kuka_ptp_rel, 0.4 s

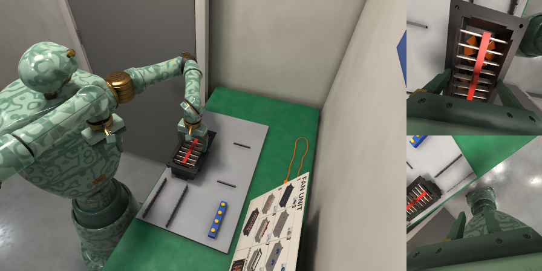R joints 132 9 -86 108 -91 107 -111, 312 30 293, 0 1 -100, -4 -100 -1, 40. L joints 96 81 -90 130 -125 107 -56, 357 346 98, -3 -1 -100, -94 -33 3, 99. Torso joints 294. Camera 887 -198 918, -46 53 -71, 76 65 -1

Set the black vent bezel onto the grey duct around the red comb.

R: PTP_REL {A1 -0.01, A2 -0.02, A3 -0.03, A4 -0.06, A5 -0.01, A6 0.01, A7 -0.05}
L: PTP_REL {A1 -0.43, A2 0.79, A3 0.00, A4 1.49, A5 -1.11, A6 -1.33, A7 1.37}
L: GRIP(89.0)
